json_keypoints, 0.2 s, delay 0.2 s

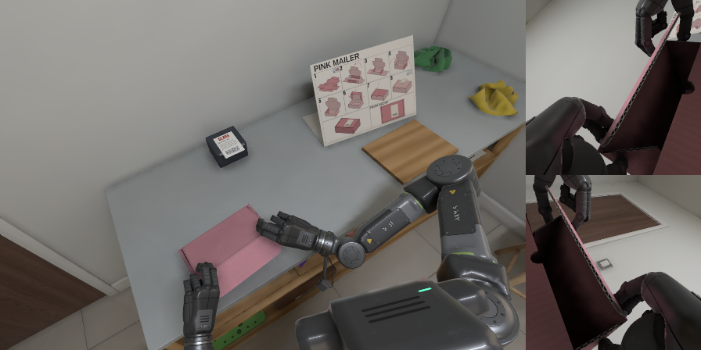R 495 -108 871, 93 19 -33, 14 64 75, 25, tips 14 28 123, 23 70 124, 6 66 123, -10 40 62, -21 39 56. L 495 99 870, 92 -20 -34, -14 64 -76, 16, tips 17 -35 121, 23 -71 124, 6 -60 121, -9 -40 62, -21 -40 56. Base. Camera 176 82 1561, 53 -33 -78, -61 -79 -8
{"right": {"points": [384.0, -130.5, 910.5, 491.9, -122.6, 854.0, 498.2, -93.8, 887.7], "thumb": [14.0, 28.2, 122.9], "index": [22.8, 69.8, 124.4], "middle": [5.8, 66.0, 122.9], "ring": [-9.9, 39.8, 61.7], "little": [-21.3, 39.5, 55.6]}, "left": {"points": [384.3, 123.0, 910.7, 492.2, 110.9, 856.6, 497.3, 88.0, 883.8], "thumb": [17.3, -34.8, 121.2], "index": [22.7, -71.2, 124.4], "middle": [5.7, -60.3, 121.2], "ring": [-9.4, -40.1, 61.5], "little": [-21.1, -39.6, 55.8]}, "base": [0.0, 0.0, 0.000]}

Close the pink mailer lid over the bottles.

{"right": {"points": [387.4, -145.2, 933.3, 493.4, -139.5, 873.0, 499.0, -105.7, 903.4], "thumb": [14.3, 28.2, 122.1], "index": [22.8, 72.9, 123.6], "middle": [5.8, 68.7, 122.3], "ring": [-10.2, 40.5, 61.2], "little": [-20.9, 39.5, 56.1]}, "left": {"points": [390.0, 139.3, 935.0, 495.8, 128.4, 876.7, 500.3, 102.7, 900.2], "thumb": [16.6, -35.8, 119.8], "index": [22.9, -72.1, 124.4], "middle": [5.7, -64.8, 120.6], "ring": [-9.5, -40.2, 61.9], "little": [-20.7, -39.7, 56.3]}, "base": [0.0, -0.1, 0.000]}
